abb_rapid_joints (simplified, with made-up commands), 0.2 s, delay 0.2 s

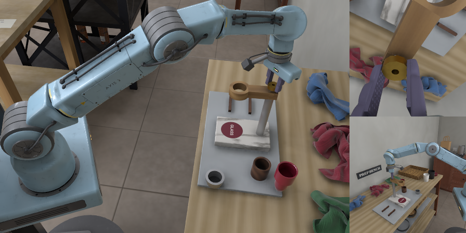R joints 3 55 11 50 -36 90 -35, 736 12 260, 0 0 -100, -23 97 0, 29. Torso joints 584. Base. Camera 243 -598 890, 21 65 -73, 95 -31 -1
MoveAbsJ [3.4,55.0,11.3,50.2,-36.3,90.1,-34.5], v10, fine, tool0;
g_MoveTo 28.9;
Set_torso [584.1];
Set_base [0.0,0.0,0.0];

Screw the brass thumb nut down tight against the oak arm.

MoveAbsJ [0.7,56.3,4.5,46.9,-31.3,91.8,-5.0], v150, fine, tool0;
g_MoveTo 19.0;
Set_base [-0.1,0.0,0.0];
